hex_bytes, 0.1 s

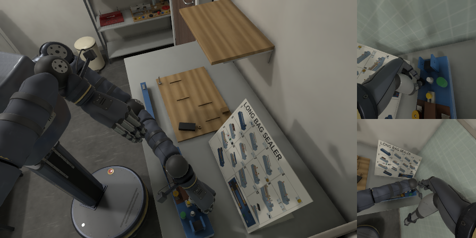R -193 492 348, 0 100 0, 95 0 -30, 96, tips 15 -12 123, 21 106 124, 4 106 125, -13 107 122, -28 104 102. L 16 834 210, 0 100 -1, -77 1 64, 0, tips 15 -35 123, 16 -57 124, 6 -44 74, -10 -40 66, -21 -39 60. Camera 931, -6 80 60, 100 8 0

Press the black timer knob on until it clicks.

80080080080080080000080080080080080080080080080080080080080080080080280182B800800800F308008008007FF7F2801800800800800800800800800800
